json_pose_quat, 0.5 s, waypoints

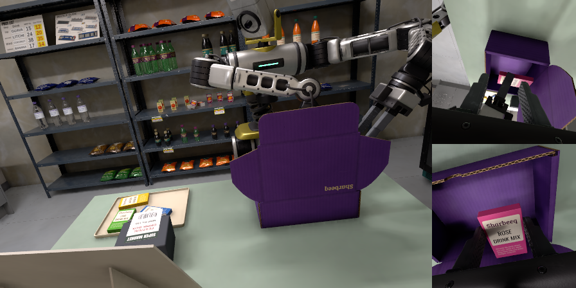R 499 25 112, 26 -1 -97, 3 100 0, 54. L 485 169 191, -6 -58 -81, 100 -8 -2, 44. Base. Camera 1125 -210 457, -93 -3 -35, 2 99 -15
{"right": {"position": [0.499, 0.025, 0.112], "rotation": [0.129, 0.017, 0.992, -0.004], "gripper": 0.054}, "left": {"position": [0.485, 0.169, 0.191], "rotation": [0.204, 0.698, 0.646, -0.232], "gripper": 0.044}, "base": [0.000, 0.000, 0.000]}

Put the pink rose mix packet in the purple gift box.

{"right": {"position": [0.499, 0.024, 0.087], "rotation": [0.131, 0.016, 0.991, -0.005], "gripper": 0.051}, "left": {"rotation": [0.204, 0.698, 0.646, -0.233]}}
